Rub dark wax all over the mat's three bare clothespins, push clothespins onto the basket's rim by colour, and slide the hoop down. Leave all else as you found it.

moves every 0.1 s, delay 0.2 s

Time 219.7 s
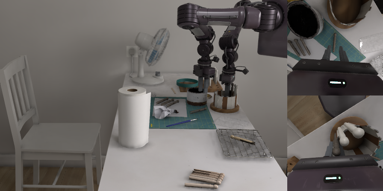C518 R615662744500600500457500410012e643552799 L578646719500600501557501418026e550546659

R501501500500500500510e497497497
R501500500500500501509e499499498
hold
hold
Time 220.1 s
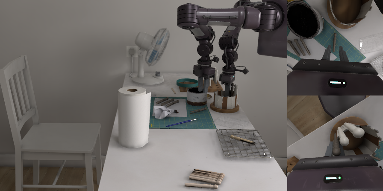C518 R615662744500600500457500410012e643551799 L578646720500600501557501418026e550546659

hold
hold
R501499500500500500500 L500501500
R501492500 L496505497
R501482500 L491511493
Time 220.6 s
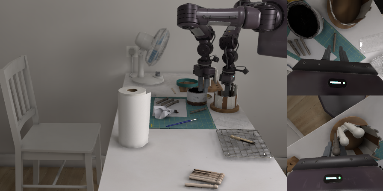C518 R614662745499600500457500410021e643551799 L578646719500600501557501418026e550546659

R501468499 L483522487
R501457499 L476531483
R501456501 L475532483e501510490
R500461504 L479529485e501509493
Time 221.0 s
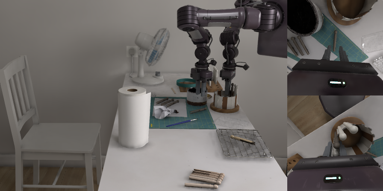C518 R615654745499600500457500410021e644546800 L573652717500600500557500418026e550548656

R499475513500502500500 L488524491
R498489523500505500500 L496520496
R496496536500507500500 L499515500
R495498546500508500500 L501512501
